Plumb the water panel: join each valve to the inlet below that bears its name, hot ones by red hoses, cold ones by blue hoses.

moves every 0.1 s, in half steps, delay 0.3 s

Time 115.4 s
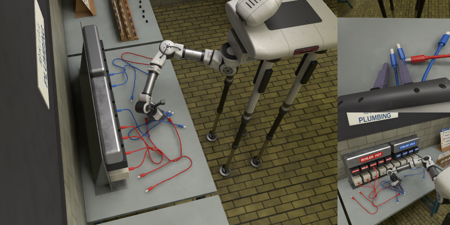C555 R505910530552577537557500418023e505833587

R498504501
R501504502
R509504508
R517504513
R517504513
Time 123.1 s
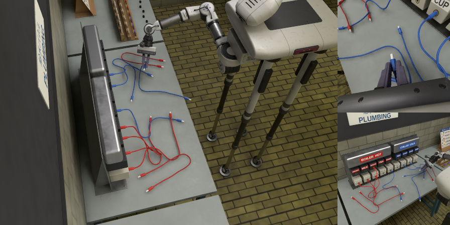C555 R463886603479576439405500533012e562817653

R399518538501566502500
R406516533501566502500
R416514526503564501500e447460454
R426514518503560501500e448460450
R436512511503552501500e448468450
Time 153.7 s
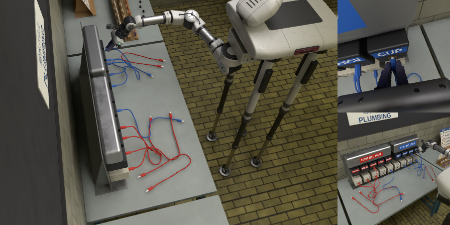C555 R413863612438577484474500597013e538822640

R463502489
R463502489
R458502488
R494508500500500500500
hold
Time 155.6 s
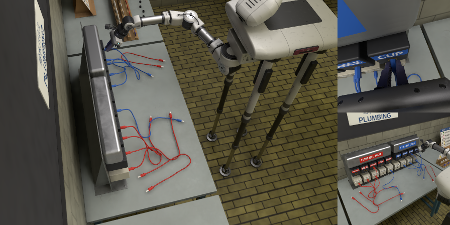C555 R412863612439577484474500597013e537822639

hold
hold
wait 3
R516492505499500498500
R540482512499498498500
R556476517500486500500
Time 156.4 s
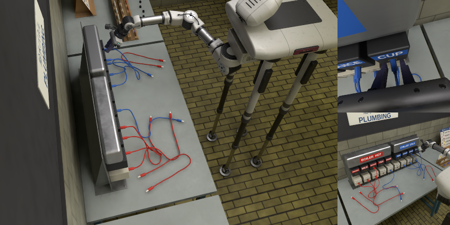C555 R412863612439577484474500597030e537822639

R560480516500472500500
R558490515499458498500
R558498515499448498500
R563508517499440498500
R570516519500436500500
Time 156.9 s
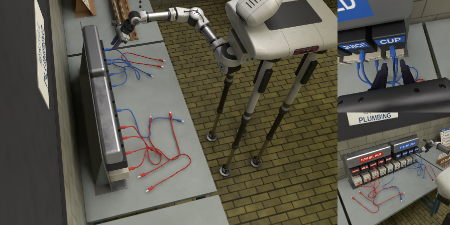C555 R426858616444578471454500589030e547822647

R575522522500432500500
R579524522499432498500
R581526522499432498500
R582530524499434498500
R582536526499434498500
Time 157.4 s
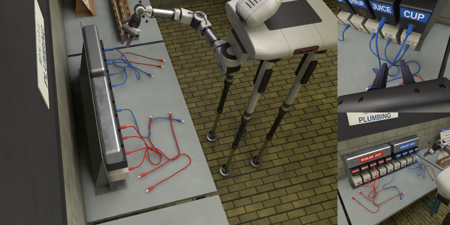C555 R443862621466577447416500554030e552834651

R582540526501432497500
R580540526501432497500
R578542527501432497500
R576544526501432497500
R571544525501432497500
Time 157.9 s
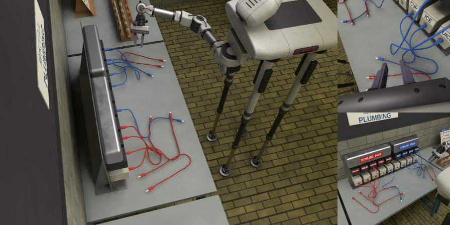C555 R466871628505577437400499491030e552841652

R567542524501432497500e489438493
R563542524501432497500e491414490
R557536527501434497500e482428485
R547540520501432497500e481458481
R537542517502434499500e479464482
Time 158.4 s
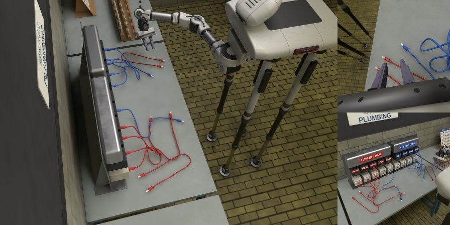C555 R482881634537577449419500441030e550833650

R532544515500438500500e483482487
R523546511500444500500
R513548508502454499500
R508544504502468499500
R505536503500482500500
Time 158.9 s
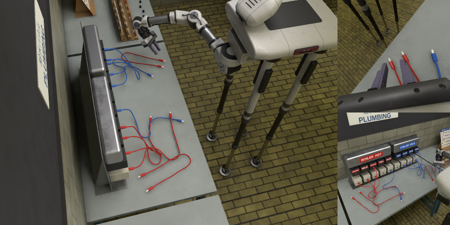C555 R492892639559577476463500407030e545827647

R501524502500492500500
hold
hold
hold
R509516503
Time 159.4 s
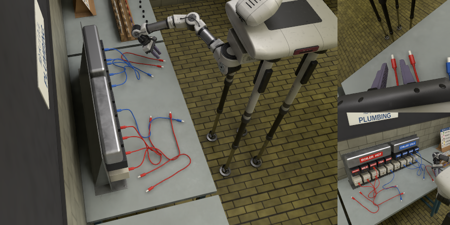C555 R493900639562577486478500402030e543830646

R518534503
R520542502
R513538500497500499500
R507530502
R503524501500500500500
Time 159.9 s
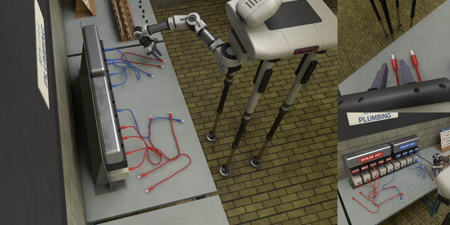C555 R496906640562577486478500402030e545833647

R500514500
hold
hold
R500500500500500500470
hold
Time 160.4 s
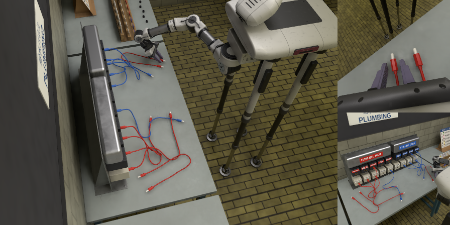C555 R496911640563577486478500402030e545836648

hold
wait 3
R500496500
R499472498
R496446493
R491420480500508500500
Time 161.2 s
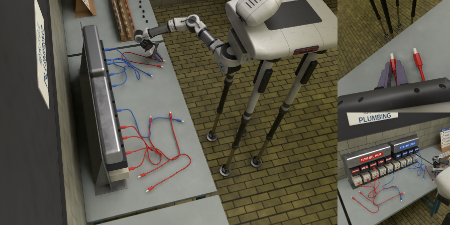C555 R496910640562577486478500402012e545835648

R484410465500516500500e502452493
R478414452500530500500e499456492
R471428438499544498500e499468492
R463444420497556499500e498478494
R454456404498560501500
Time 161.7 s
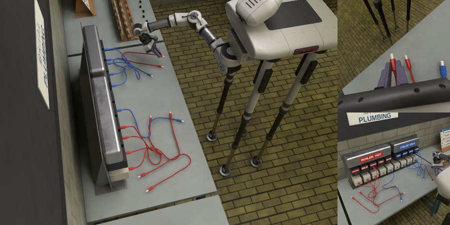C555 R493892633560577479467500405012e546825647

R450464394498560501500
R449468390498558501500
R447474391498556501500
R445478392498556501500e500478494
R445482390498556501500e499476492
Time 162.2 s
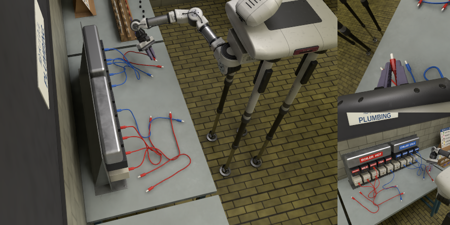C555 R481879606541576450422501437012e546821645

R445486390499556503500e499472490
R445490390499558503500e501472489
R443494392499562503500e498472488
R445502396499564503500e497484492
R447508402499566503500e496490493
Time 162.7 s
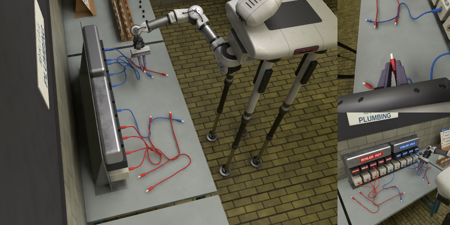C555 R467875578512576436402501482012e545814643

R450512411497568503500e493492492
R452516425497570505500e491480484
R458522438499570504500e486460471
R465524451499566503500e481434447
R474522464499554503500e481424437
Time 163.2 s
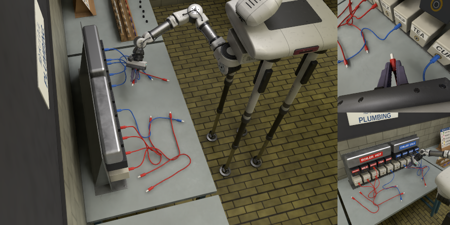C555 R455877557477576439407501536012e543810640

R481518481499540503500e483430436
R485516488501534502500e484456451
R488516489500532500500e483482468
R488520489500534500500e480498477
R485522492498536501500e477516489
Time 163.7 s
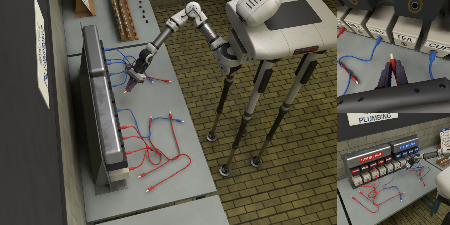C555 R448883549451575456434500575012e538795626

R483522493498538501500e473546507
R479522494499540503500e466576518
R473526496499542503500e459594518
R471528495499534503500e462584506
R473526494500520500500e468558492
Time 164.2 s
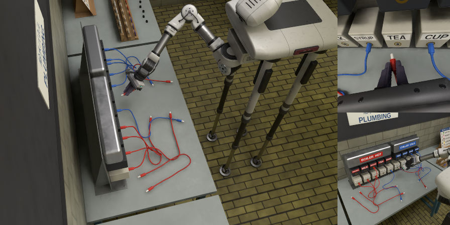C555 R444889547439575474461500592012e532803625

R481518494500508500500e480530490
R491508497e492508494
hold
hold
R492502501499502498500
